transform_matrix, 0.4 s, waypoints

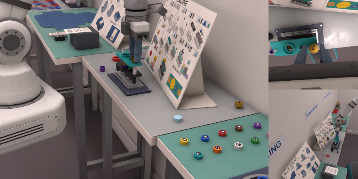R 455 -31 120, 0 0 -100, -29 -96 0, 32. Base. Camera -191 -827 481, 57 70 -42, 78 -62 2
matrix: 0.957 -0.291 0.003 0.455 -0.291 -0.957 0.000 -0.031 0.003 -0.001 -1.000 0.120; gripper: 0.032
base: 0.000 0.000 0.000

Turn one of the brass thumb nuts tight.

matrix: 0.956 -0.295 0.003 0.455 -0.295 -0.956 0.000 -0.031 0.003 -0.001 -1.000 0.120; gripper: 0.020
